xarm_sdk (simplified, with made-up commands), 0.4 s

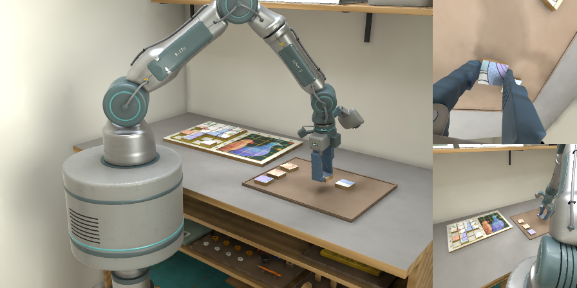R 443 -452 67, 21 -3 -98, 97 -10 21, 46. Base. Camera -933 -968 652, 78 53 -33, 56 -83 0
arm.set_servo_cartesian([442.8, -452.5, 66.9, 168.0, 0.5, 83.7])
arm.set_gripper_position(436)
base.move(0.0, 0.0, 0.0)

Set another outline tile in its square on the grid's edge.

arm.set_servo_cartesian([471.4, -336.4, 75.4, 168.2, 0.0, 84.2])
arm.set_gripper_position(373)
base.move(0.2, 0.1, 0.0)
